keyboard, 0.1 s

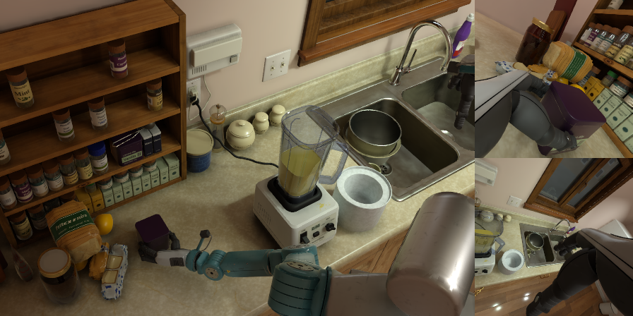R 472 622 745, 0 100 0, 22 0 98, 96, tips 15 -12 123, 21 106 124, 4 106 125. L -156 1340 872, -49 31 81, 85 0 52, 77, tips 15 -2 125, 21 -94 126, 4 -94 125. Camera 1391, 5 74 68, 100 -7 0

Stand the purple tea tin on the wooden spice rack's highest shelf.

L> r1 x15
